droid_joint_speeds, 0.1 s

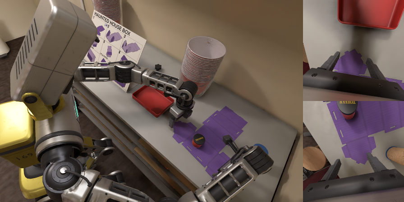R joints 75 43 -48 60 -108 105 -90, 560 -358 63, 6 15 -99, 98 18 9, 80. L joints 86 -13 -74 44 -105 99 -19, 515 -85 39, 0 0 -100, 96 28 0, 81. Torso joints 290. Base. Camera 187 -409 716, 30 55 -78, 91 -40 6

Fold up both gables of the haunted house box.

[0.38, -0.53, -0.38, -1.19, -0.40, -0.20, -0.77, 0.27, 0.00, -0.01, 0.00, -0.02, 0.00, 0.00, -0.01, 0.27, 0.000, 0.000, 0.000, 0.00]
